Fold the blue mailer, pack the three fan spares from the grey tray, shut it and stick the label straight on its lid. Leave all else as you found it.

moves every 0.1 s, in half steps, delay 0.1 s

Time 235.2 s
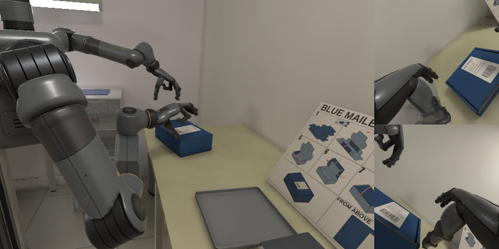C518 R499567453564565540556424534094t516492623i529601625m506603625r487540566e467577339 L474555519501600501404501473090t517506623i528400625m506399625r487460567e362499521

R569474472e525472468 L479486550i501495499
R563476474 L493494517
R541486483
hold
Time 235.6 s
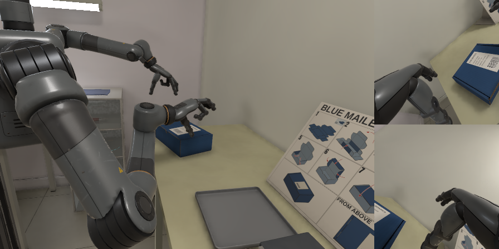C518 R512562447564565540556424534096t516487622i529606623m506606625r487540566e473571332 L470553528501600500402501479096t517512622i529394623m506393624r487460567e356496519

hold
hold
R500500500
hold
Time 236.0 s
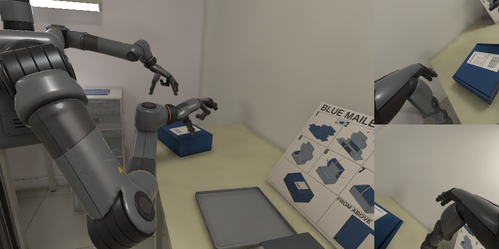C518 R513562447565565540556424534096t516487622i529606623m506606625r487540566e473570331 L470553528501600501402501479096t517512622i529394623m506393624r487460567e356496519

hold
hold
R500500500
hold
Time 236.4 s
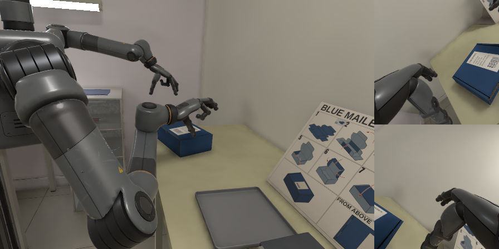C518 R513562447565565540556424534096t516487622i529606623m506606625r487540566e473570331 L470553528501600501402501479096t517512622i529394623m506393624r487460567e356496519

hold
hold
hold
hold
